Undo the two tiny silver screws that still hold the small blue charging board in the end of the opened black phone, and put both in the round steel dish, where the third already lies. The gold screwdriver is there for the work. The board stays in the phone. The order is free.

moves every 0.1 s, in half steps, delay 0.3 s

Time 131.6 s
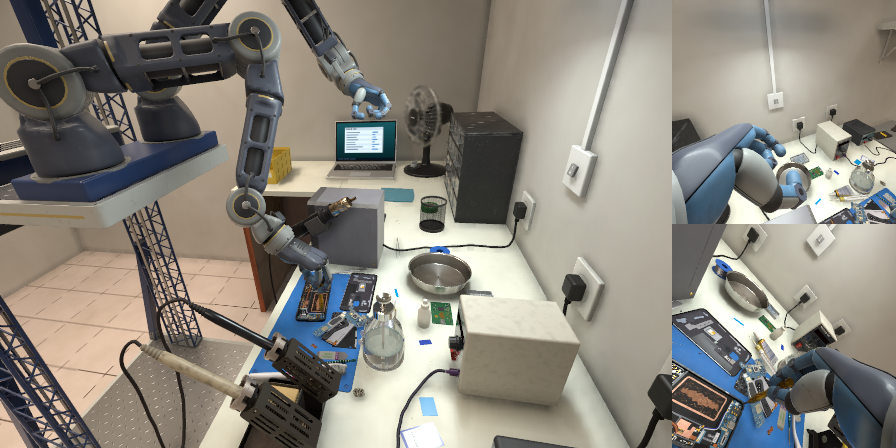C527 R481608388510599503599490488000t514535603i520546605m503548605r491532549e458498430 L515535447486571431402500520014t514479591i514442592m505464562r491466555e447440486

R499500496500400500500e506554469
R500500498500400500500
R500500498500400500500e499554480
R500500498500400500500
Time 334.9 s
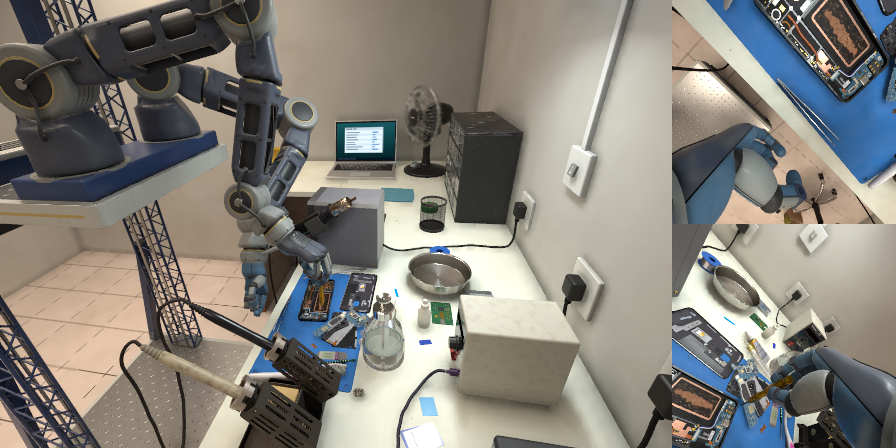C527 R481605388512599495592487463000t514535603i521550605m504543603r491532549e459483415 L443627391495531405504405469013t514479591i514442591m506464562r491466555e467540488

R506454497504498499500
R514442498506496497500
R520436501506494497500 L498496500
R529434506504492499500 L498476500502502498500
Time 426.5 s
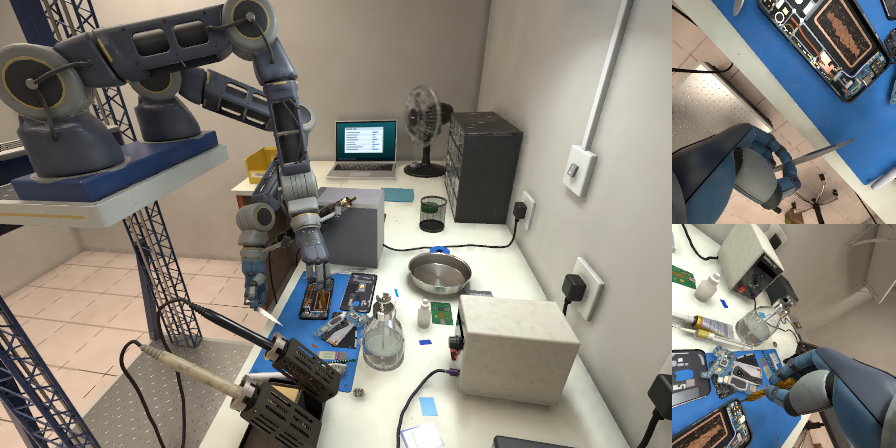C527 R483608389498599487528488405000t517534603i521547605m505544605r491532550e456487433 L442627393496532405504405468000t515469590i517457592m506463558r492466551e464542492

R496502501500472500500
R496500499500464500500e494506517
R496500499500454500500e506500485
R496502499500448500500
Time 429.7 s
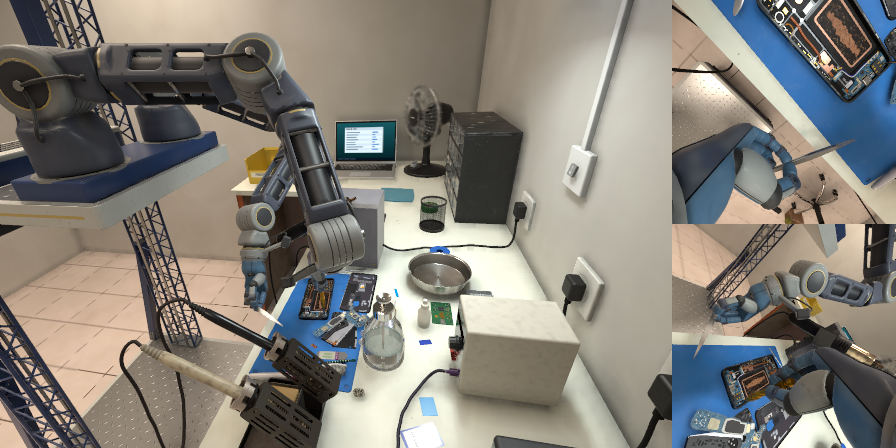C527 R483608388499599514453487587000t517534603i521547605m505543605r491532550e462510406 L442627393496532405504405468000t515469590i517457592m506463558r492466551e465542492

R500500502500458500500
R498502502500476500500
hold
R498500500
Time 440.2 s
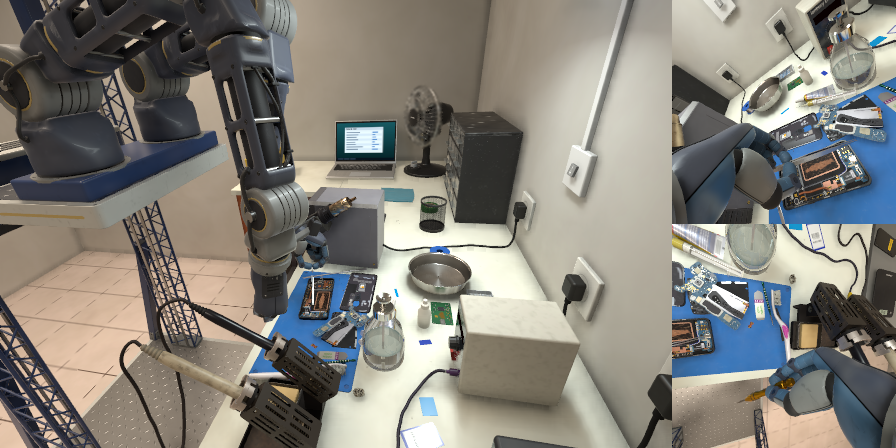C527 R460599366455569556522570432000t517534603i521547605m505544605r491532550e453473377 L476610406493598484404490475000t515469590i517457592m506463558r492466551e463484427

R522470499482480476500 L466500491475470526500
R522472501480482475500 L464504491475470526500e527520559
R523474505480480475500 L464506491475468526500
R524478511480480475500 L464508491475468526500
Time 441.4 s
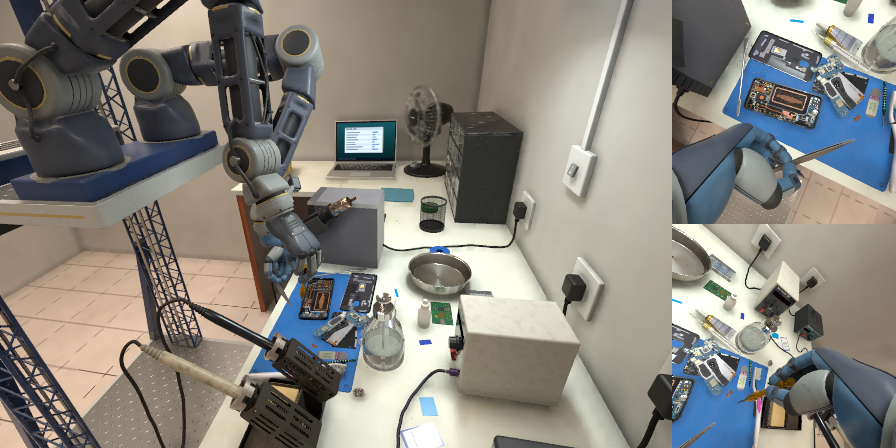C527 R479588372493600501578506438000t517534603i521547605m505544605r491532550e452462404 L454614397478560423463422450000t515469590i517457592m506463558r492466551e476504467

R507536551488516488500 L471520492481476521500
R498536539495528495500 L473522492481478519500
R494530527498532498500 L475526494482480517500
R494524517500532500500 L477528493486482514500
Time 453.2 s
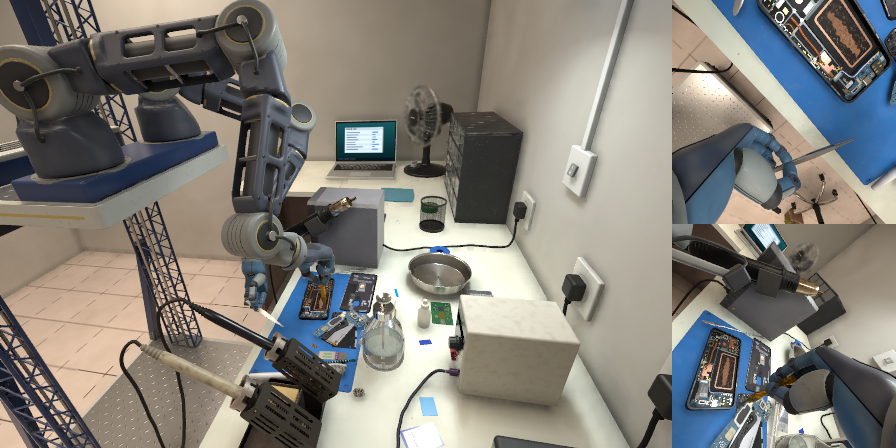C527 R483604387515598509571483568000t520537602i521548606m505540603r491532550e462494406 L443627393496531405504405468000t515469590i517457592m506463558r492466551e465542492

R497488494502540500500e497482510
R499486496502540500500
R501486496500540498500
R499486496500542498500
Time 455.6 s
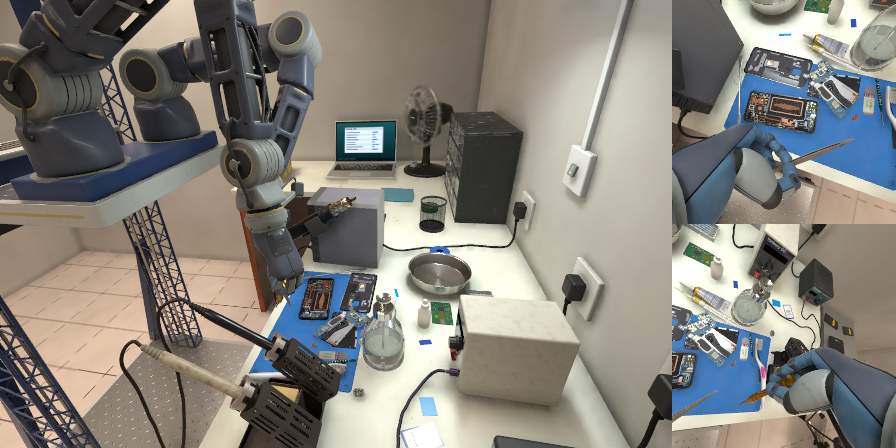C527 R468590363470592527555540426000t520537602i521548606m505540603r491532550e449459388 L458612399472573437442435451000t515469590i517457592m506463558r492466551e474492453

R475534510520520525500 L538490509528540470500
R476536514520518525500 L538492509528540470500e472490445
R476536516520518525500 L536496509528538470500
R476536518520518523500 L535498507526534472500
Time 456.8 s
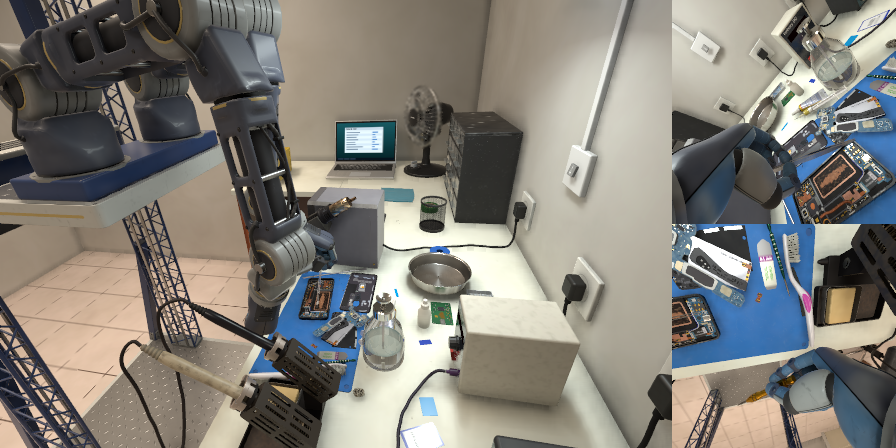C527 R452612374454544577489583446000t520537602i521548606m505540603r491532550e454493366 L484611406506600506400506505000t515469590i517457592m506463558r492466551e457486416

R491510509 L500504502500500498500
hold
hold
R498498502502500500500
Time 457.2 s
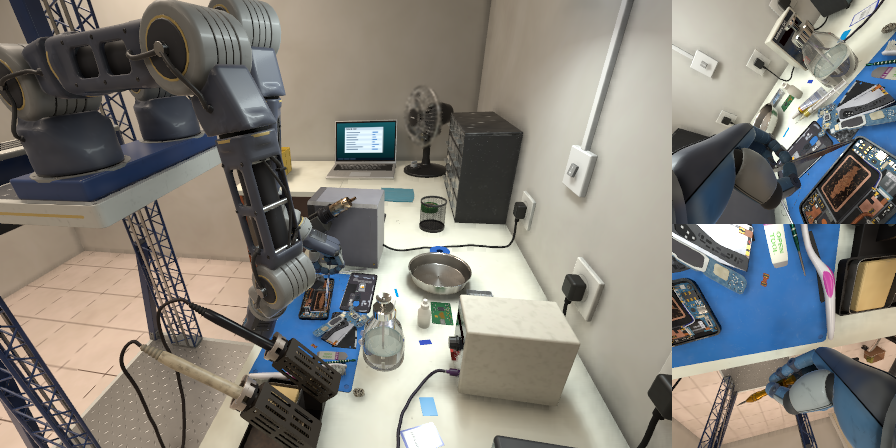C527 R449617378455536582480585451000t520537602i521548606m505540603r491532550e454499365 L487614407510599510401509510000t515469590i517457592m506463558r492466551e457490415

hold
hold
R500498500
hold
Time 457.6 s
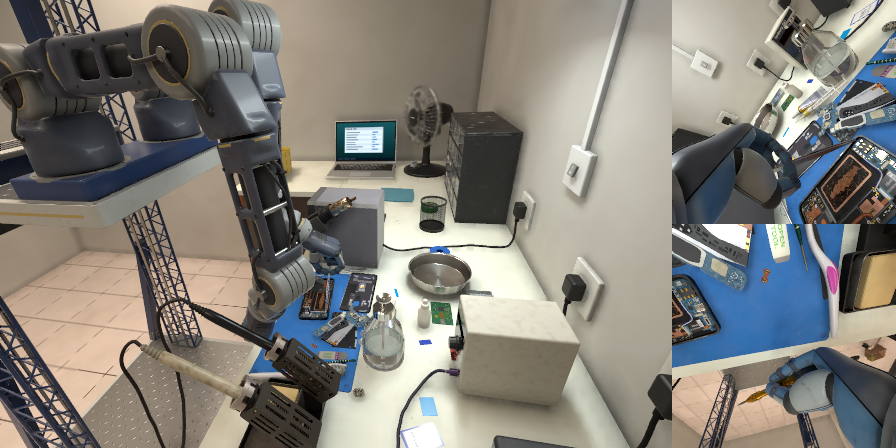C527 R449617378455535582479585452000t520537602i521548606m505540603r491532550e454500364 L487615407511599509401510510000t515469590i517457592m506463558r492466551e457490415

hold
Li500502499
Lt500498499r500500501
Lm500500501
hold
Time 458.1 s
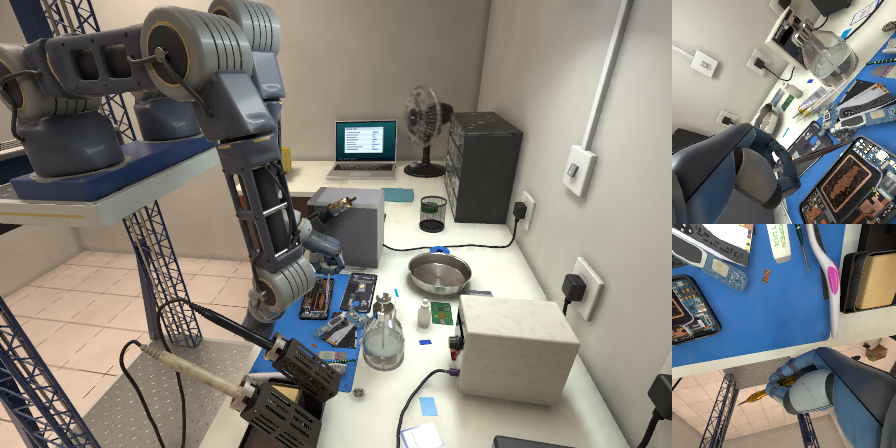C527 R449617378455535582479585452000t520537602i521548606m505540603r491532550e454500364 L487615407511599509401510510000t515469590i517457592m506463558r492466551e457490415

Lr500500501
Lm500500501
Lr500500501
Lt500499500
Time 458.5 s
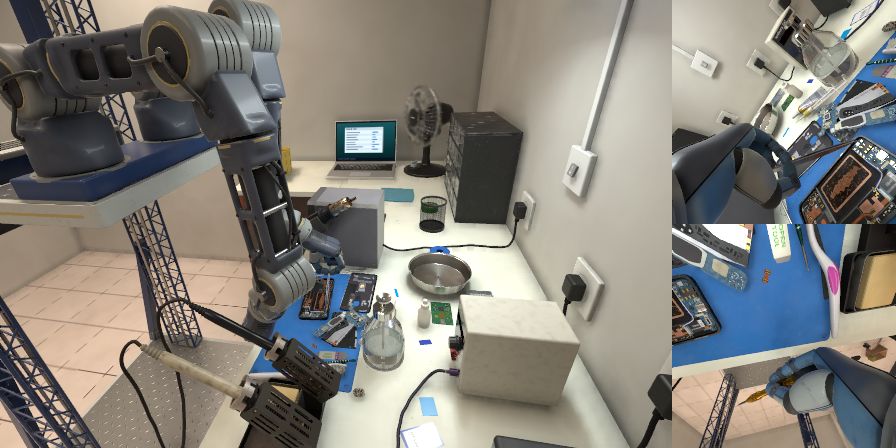C527 R449617378455535582479585452000t520537602i521548606m505540603r491532550e454500364 L487615407511599509401510510000t515469590i516457592m506463558r492466552e457490415

Lm500500501
hold
hold
hold
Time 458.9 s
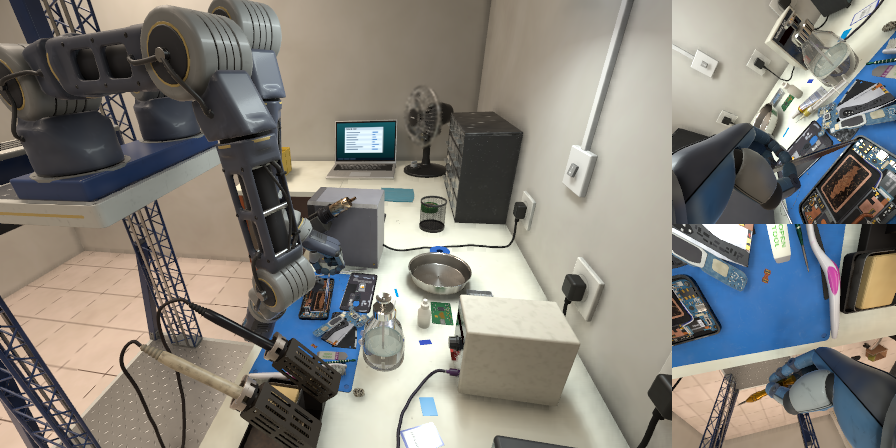C527 R449617378455535582479585452000t520537602i521548606m505540603r491532550e454500364 L487615407511599509401510510000t515469591i516457592m506463559r492466553e457490415

hold
hold
hold
hold
hold
hold
Lr500500501
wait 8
Lm500500501
hold
hold
hold
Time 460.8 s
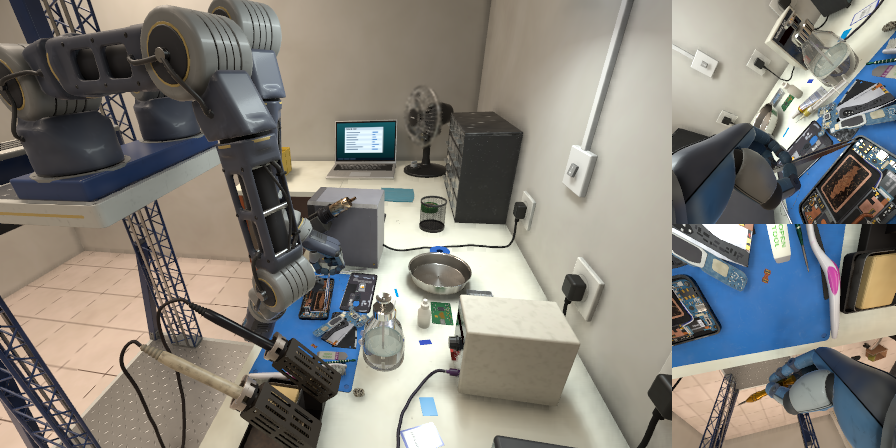C527 R449617378455535582479585452000t520537602i521548606m505540603r491532550e454500364 L487615407511599509401510510000t515470591i516457592m506463560r492466554e457490415

hold
L498502500
L498506500
L498506500
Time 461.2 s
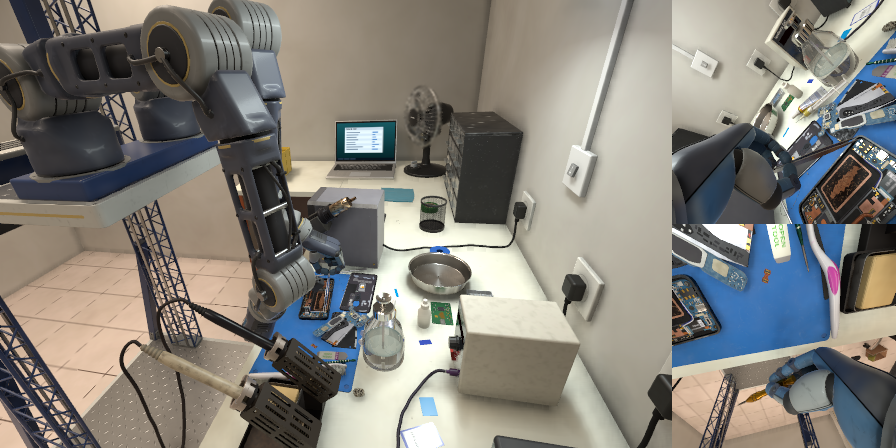C527 R449617378455535582479585452000t520537602i521548606m505540603r491532550e454500364 L487615407511599509401510510000t514470591i516457592m506464560r492466554e457490415

L498506500
hold
L498502500
hold
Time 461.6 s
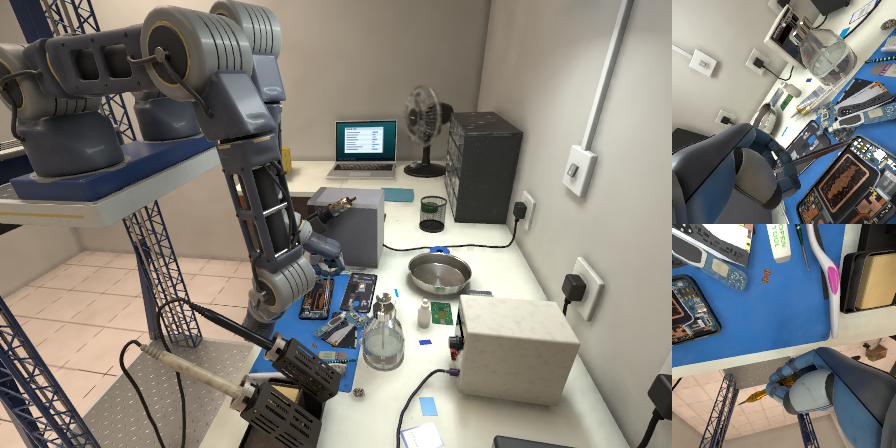C527 R449617378455535582479585452000t520537602i521548606m505540603r491532550e454500364 L487616407511599509401510510000t514470591i516457592m506464560r492466554e457491415

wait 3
L500500502
L500502502
L498502502
L498500500
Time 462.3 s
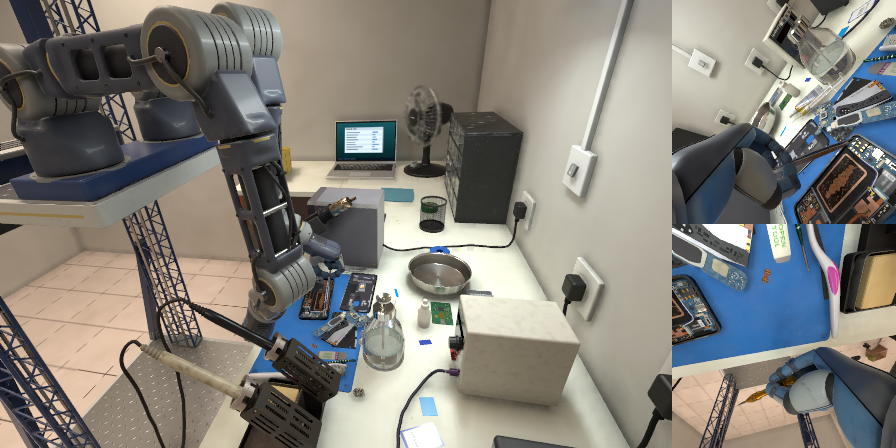C527 R449617378455535582479585452000t520537602i521548606m505540603r491532550e454500364 L487617407511599509401510510000t514470591i516457592m506464560r492466554e457492414

hold
hold
hold
hold
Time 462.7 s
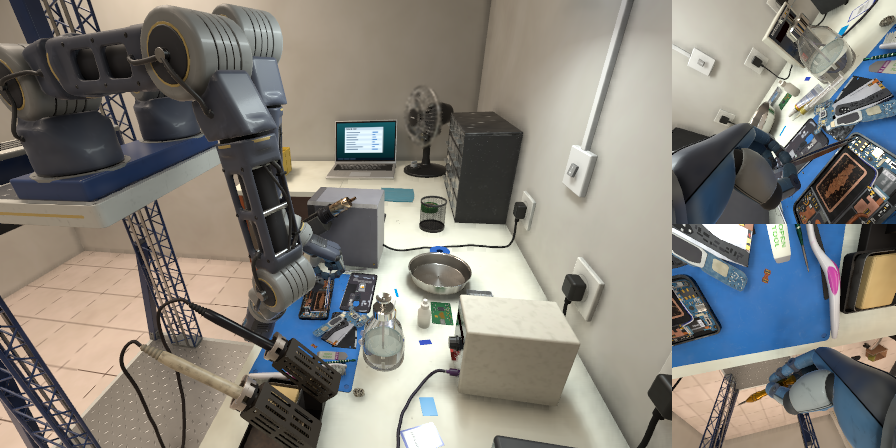C527 R449617378455535582479585452000t520537602i521548606m505540603r491532550e454500364 L487618407511599509401510510000t514470591i516457592m506464561r492466554e457493414

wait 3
L498500502
hold
hold
L498498500
hold
hold
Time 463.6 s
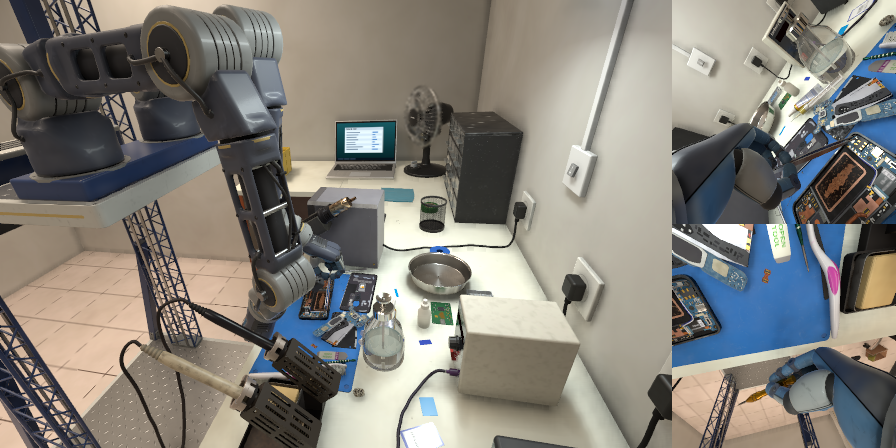C527 R449617378455535582479585452000t520537602i521548606m505540603r491532550e454500364 L487618407511599509401510510000t515470591i516457592m506464561r492466554e457493414

L498496500
hold
L498496502
hold
L498498502
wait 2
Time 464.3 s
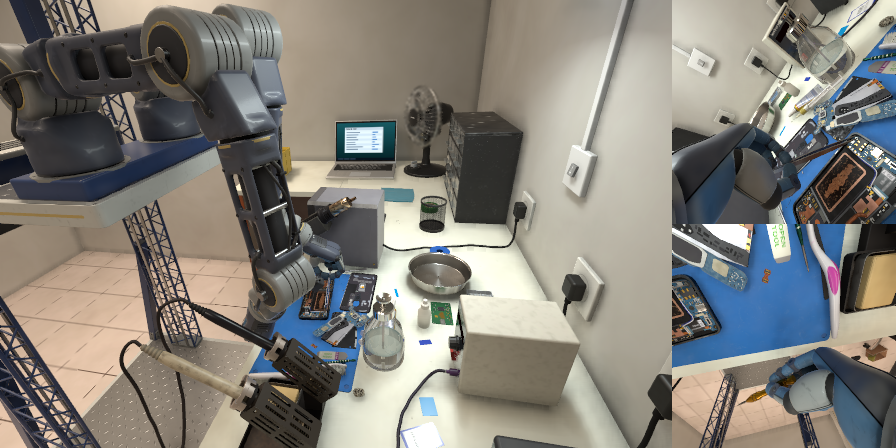C527 R449617378455535582479585452000t520537602i521548606m505540603r491532550e454500364 L487618407511599509401510510000t515470591i516457592m506464561r492466554e457493414

hold
L496498503
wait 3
L498500500
L498502500
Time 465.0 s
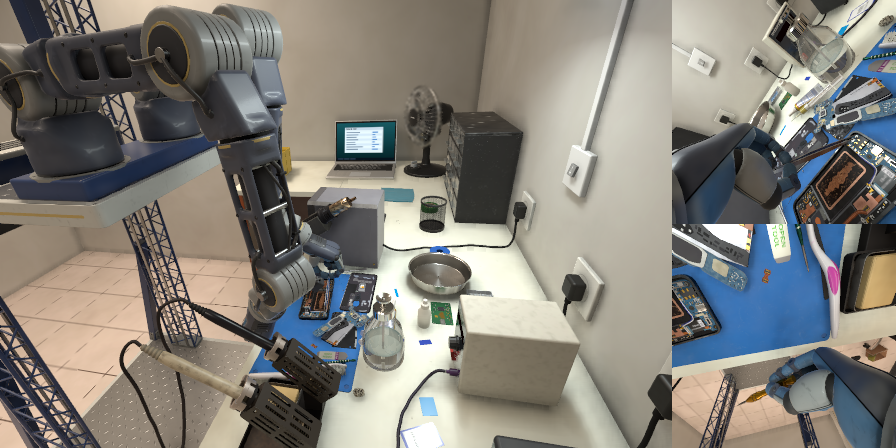C527 R449617378455535582479585452000t520537602i521548606m505540603r491532550e454500364 L487617407511599509401510510000t514470591i516457592m506464561r492466554e457493414

hold
L498500500
hold
hold
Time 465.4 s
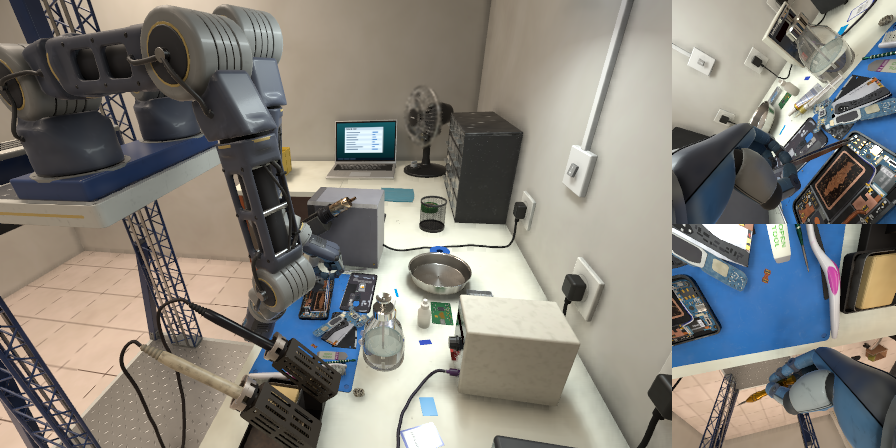C527 R449617378455535582479585452000t520537602i521548606m505540603r491532550e454500364 L487618407511599509401510510000t515470591i516457592m506464561r492466554e457493414

hold
Lt500498499
Lm500500499r500500499
hold
hold
Lt501498499
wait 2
Lt500497498i500503498m500500499r500500499
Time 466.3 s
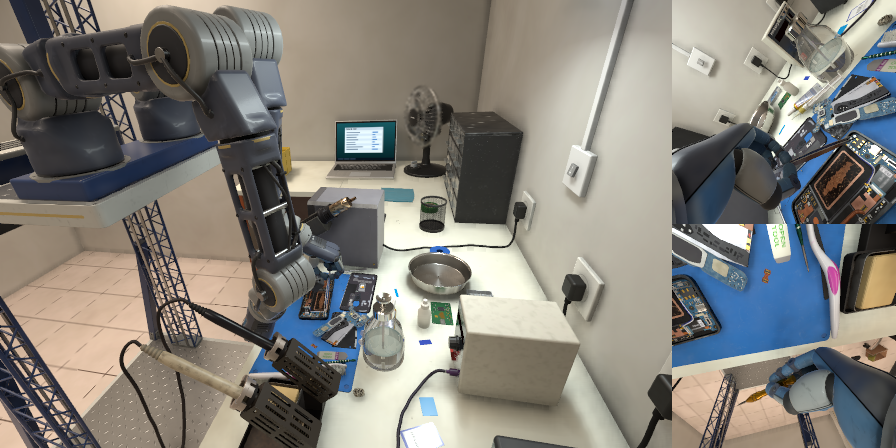C527 R449617378455535582479585452000t520537602i521548606m505540603r491532550e454500364 L487618407511599509401510510000t514470591i516457592m506463560r492466553e457494414

hold
Lm500500498
Lt501497499r500500499
hold
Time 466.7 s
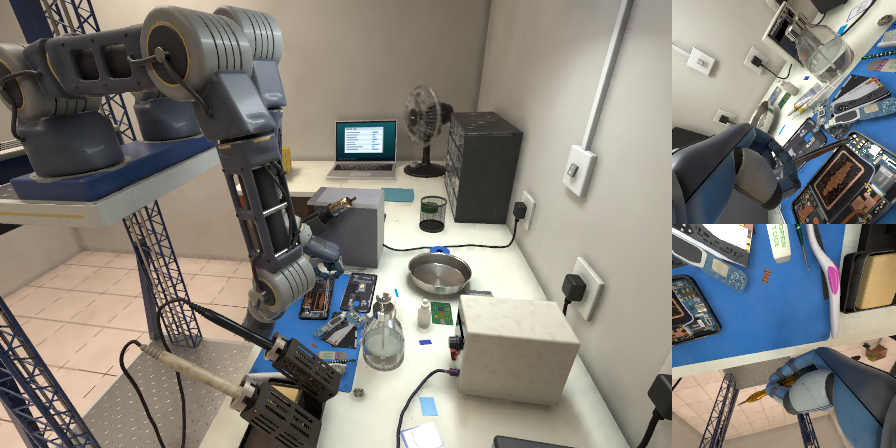C527 R449617378455535582479585452000t520537602i521548606m505540603r491532550e454500364 L487618407511599509401510510000t515469590i516457592m506463559r492466552e457494414

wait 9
L498496500502500500500
L498494498506500499500t501496498m500500499r500499499
L499492494510500499500
L499492492512500496500
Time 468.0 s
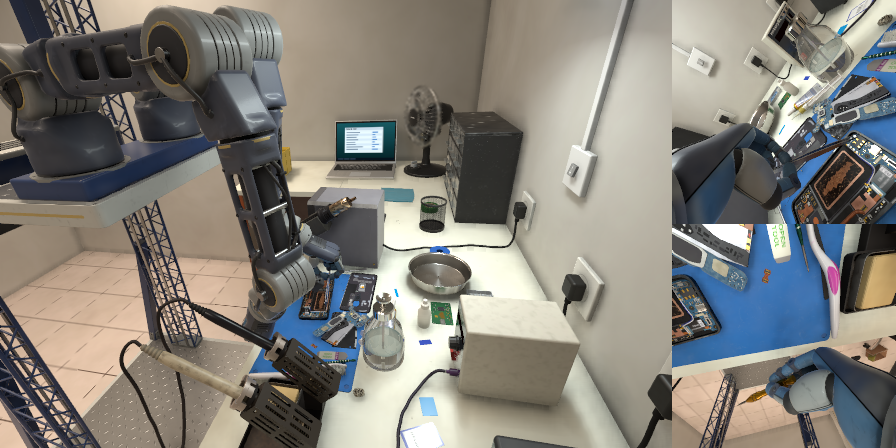C527 R449617378455535582479585452000t520537602i521548606m505540603r491532550e454500364 L487618407511599510401510510000t515469590i516457592m506463558r492466551e457494414

L497490492514500496500
L495490493516500498500
L495490491516500498500
L497490490516500496500
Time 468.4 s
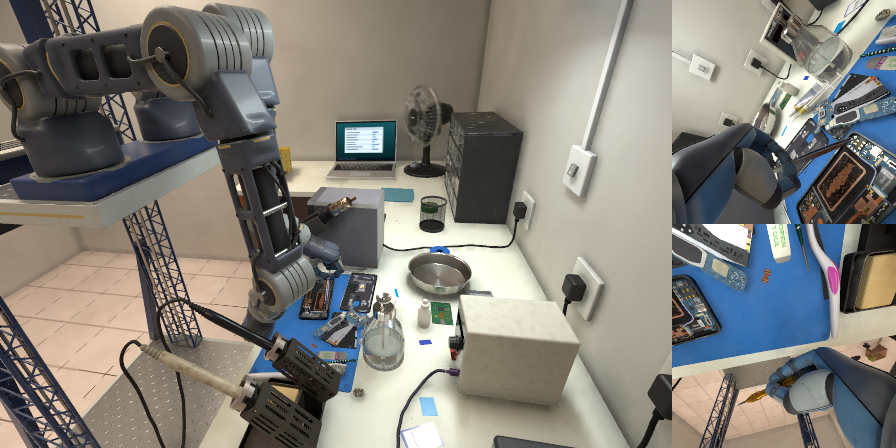C527 R449617378455535582479585452000t520537602i521548606m505540603r491532550e454500364 L487616406513597518401511511000t515469590i516457592m506463557r492465550e453493409

L497492492514500496500
L495494495510500499500
L497496496506500499500
L498496498504500499500
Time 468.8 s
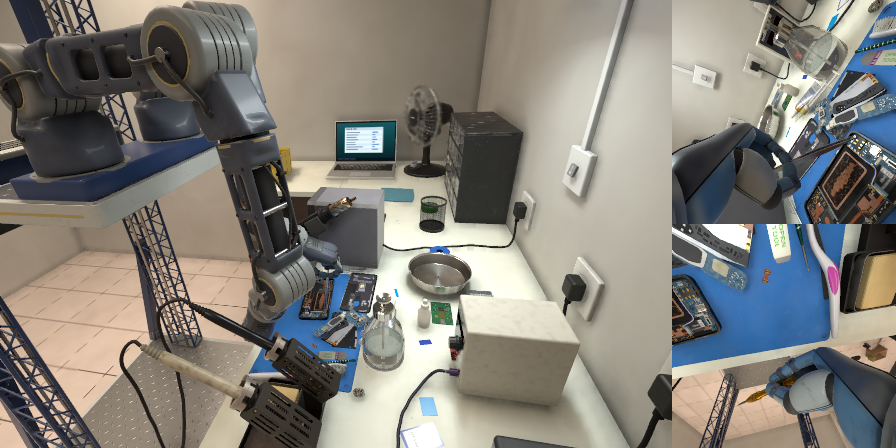C527 R449617378455535582479585452000t520537602i521548606m505540603r491532550e454500364 L486615404515594529401512513000t515469590i516457592m506463557r492465550e448492404

hold
hold
hold
Lt500495498i501505497m500499499r500500499
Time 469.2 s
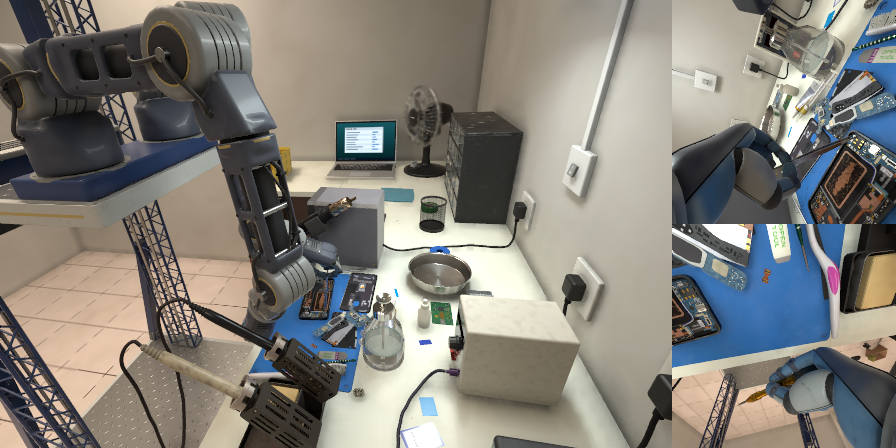C527 R449617378455535582479585452000t520537602i521548606m505540603r491532550e454500364 L486614403515593532402511513000t515469590i516457592m506463557r492465550e446492403

Li501506497m500500498r500500498
L498498500
L498496498t501494498m500500498r500499498
Lt501494497m500499498
L498496498
hold
L498496500
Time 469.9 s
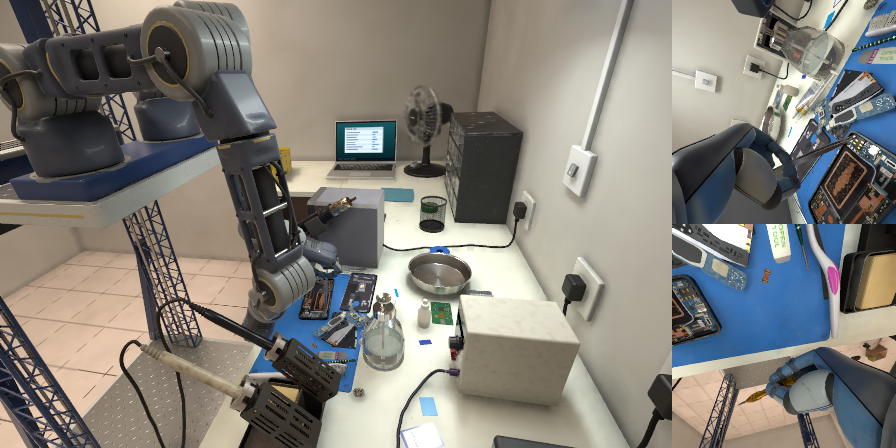C527 R449617378455535582479585452000t520537602i521548606m505540603r491532550e454500364 L486614403515593532402511513000t514469590i516458592m506463555r492464548e446492402

hold
L500496500
hold
hold
hold
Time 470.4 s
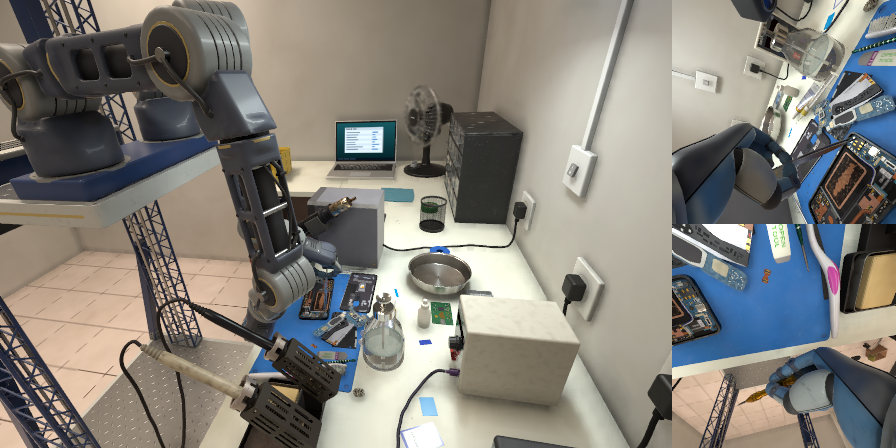C527 R449617378455535582479585452000t520537602i521548606m505540603r491532550e454500364 L486614403515593532402511513000t515469590i516458592m506462553r492464548e446492402

Lt501493496i501506495m500500499r500500499
L496496501
Li501507495
L498496500
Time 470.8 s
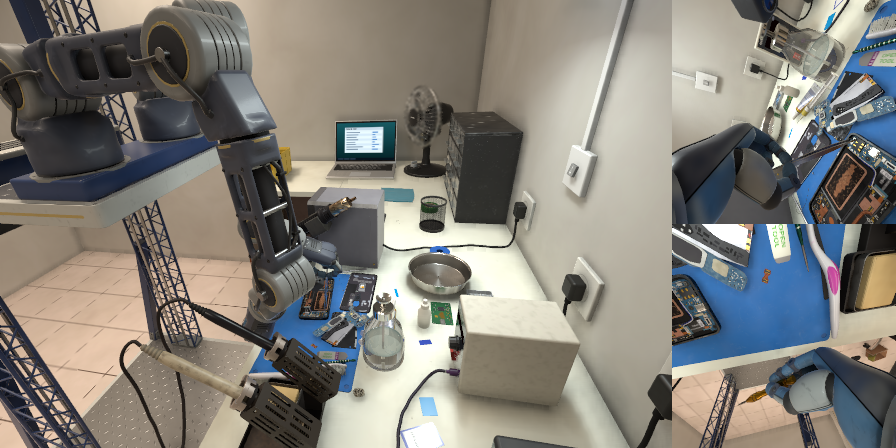C527 R449617378455535582479585452000t520537602i521548606m505540603r491532550e454500364 L486613403515593532402511513000t515469590i517458592m506462553r492464547e446491402

Lt502493497
L498496502
L498496502
hold
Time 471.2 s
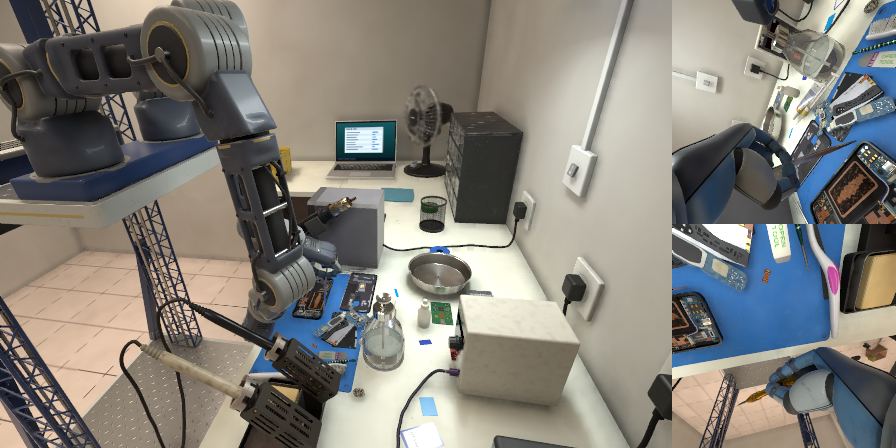C527 R449617378455535582479585452000t520537602i521548606m505540603r491532550e454500364 L486613403515593532402511513000t514469590i516458592m506462552r492464547e446491402

hold
R496498501 L498496500t501494497i501505497
Rt496504498i498494498 L498492500t501495498i501504498
R494498501 L496492501t501497498i501503498m500500501r500500501
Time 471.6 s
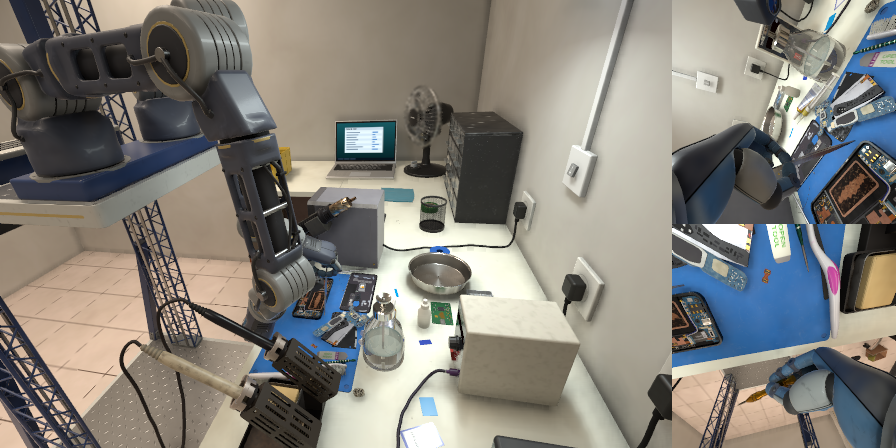C527 R449617378455535582479585452000t520537602i521548606m505540603r491532550e454500364 L486613403515593532402511513000t515469590i516458591m506462552r492464547e446491402

R490498501 L494492501t501497499i500502499m500501502r500501502
R488498502 L490494501m500501503r500501503
R486498502 L488494502m500501503
R488498502 L486498502
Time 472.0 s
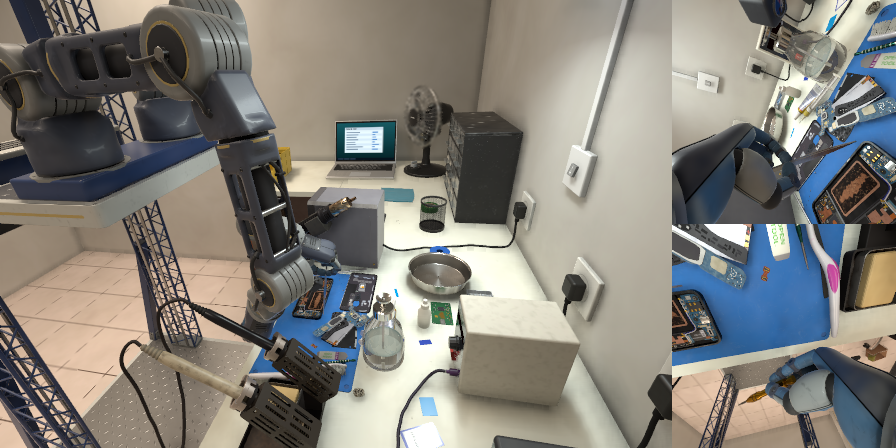C527 R448618378455535582479585452000t520536602i521549606m505540603r491532550e454499364 L485611403515593532402511513000t515469590i516458592m506462553r492464547e446490402

R490498499 L484498502
R492498499 L488500502t501498499m499500502r500501501
R494498501 L492500501r500501502
hold
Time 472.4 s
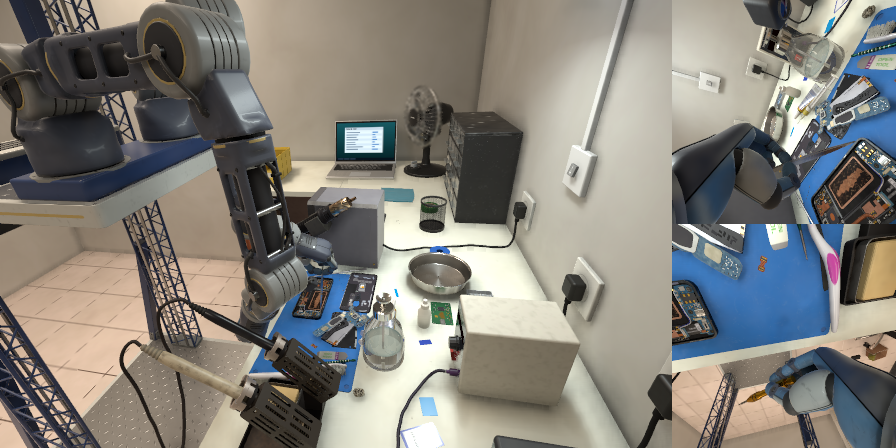C527 R446617378455535582479585452000t520536602i521549606m505540603r491532550e454499363 L483611403515593532402511513000t515469590i516457592m506464556r492465550e445489402

L498498500m500500502
Lr500500501
Lt500499500
Lr500500501
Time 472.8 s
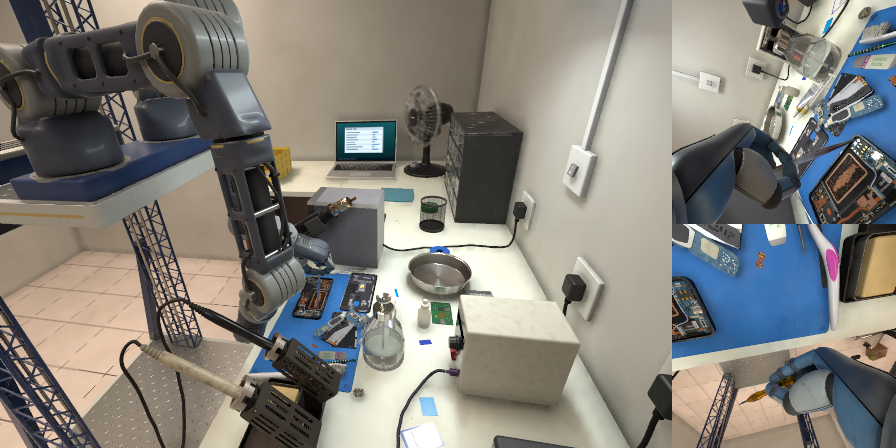C527 R445617378455535582479585452000t520536602i521549606m505540603r491532550e453499363 L482611403515593532402511513000t515469590i516457592m505464558r492466551e444489401

hold
hold
hold
Lm500500501
